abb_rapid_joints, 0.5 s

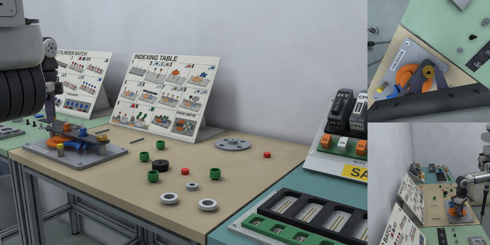R joints -95 99 95 84 81 86 53, 588 467 85, 0 0 -100, 66 75 0, 27. Torso joints 595. Base. Camera -24 -594 368, 75 61 -26, 63 -78 -2
MoveAbsJ [-95.2,98.5,94.7,83.8,81.0,86.1,53.3], vmax, fine, tool0;
g_MoveTo 27.1;
Set_torso [595.1];
Set_base [0.0,0.0,0.0];

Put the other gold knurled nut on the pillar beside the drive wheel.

MoveAbsJ [-95.4,98.1,95.1,84.0,81.4,85.7,53.2], vmax, fine, tool0;
g_MoveTo 20.1;
Set_base [-0.1,0.0,0.0];
